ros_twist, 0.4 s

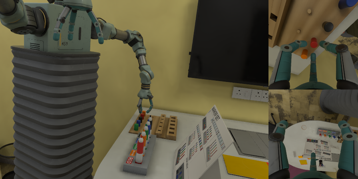R 377 -241 517, 0 0 -100, 0 100 0, 142, tips 0 -82 147, 71 41 147, -71 41 147. L 257 509 67, 0 -1 -100, -8 -100 1, 41, tips 0 29 146, 25 -14 146, -25 -14 146. Base. Camera 957 -818 534, -50 84 -21, 85 52 9

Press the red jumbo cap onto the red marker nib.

right_twist: {linear: {x: 0.000, y: 0.000, z: 0.000}, angular: {x: 0.00, y: 0.00, z: 0.00}}
right_gripper: {position: 0.142}
right_thumb: {thumb_x: 0.000, thumb_y: 0.000, thumb_z: 0.000}
right_index: {index_x: 0.000, index_y: 0.000, index_z: 0.000}
right_middle: {middle_x: 0.000, middle_y: 0.000, middle_z: 0.000}
left_twist: {linear: {x: -0.004, y: -0.003, z: -0.035}, angular: {x: 0.01, y: -0.01, z: 0.01}}
left_gripper: {position: 0.042}
left_thumb: {thumb_x: 0.000, thumb_y: 0.000, thumb_z: 0.000}
left_index: {index_x: 0.000, index_y: 0.000, index_z: 0.000}
left_middle: {middle_x: 0.000, middle_y: 0.000, middle_z: 0.000}
cmd_vel: {linear: {x: 0.000, y: 0.000}, angular: {z: 0.000}}
